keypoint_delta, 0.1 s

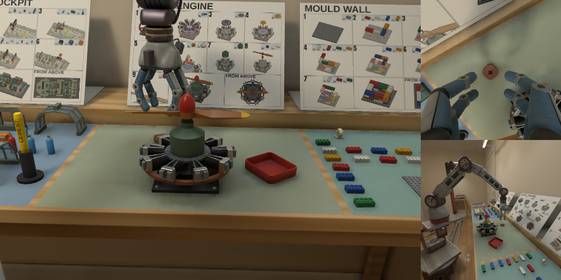R -108 265 803, 0 100 1, 90 0 -44, 49, tips 18 -32 147, 18 32 146, -18 32 147, -18 -32 147. Base. Camera 355, 1 40 92, 100 -2 0

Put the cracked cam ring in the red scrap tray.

R500503499499501501499501501t500500500i500500500m500500500r500499500 B500500500
